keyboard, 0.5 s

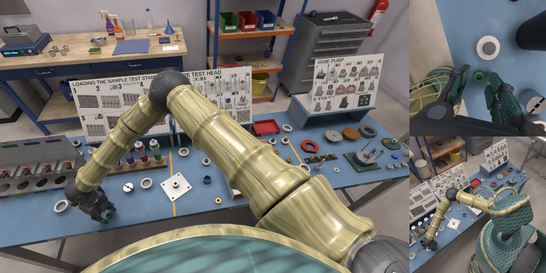R -432 844 306, 1 100 0, 29 0 96, 43. Head -16 48. Camera 884, 0 74 67, 100 0 0

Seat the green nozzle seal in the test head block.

> d1 f17 w1
